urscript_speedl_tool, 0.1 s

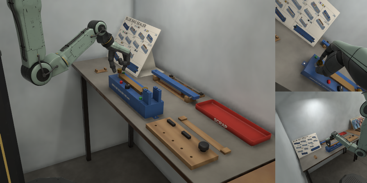R -87 562 1437, 0 100 1, 85 0 53, 18, tips 19 31 149, 20 83 150, 8 53 90, -13 48 80. Base. Camera 671, 1 43 90, 100 -2 0

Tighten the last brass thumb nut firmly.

speedl(in_tool([0.006, 0.004, -0.002, -0.02, -0.01, -1.07]), a=5)
rq_move(219)
set_thumb([0.000, 0.000, 0.000])
set_index([0.005, -0.012, -0.001])
set_middle([0.000, 0.000, 0.000])
set_ring([0.000, 0.000, 0.000])
set_base([0.000, 0.000, 0.00])
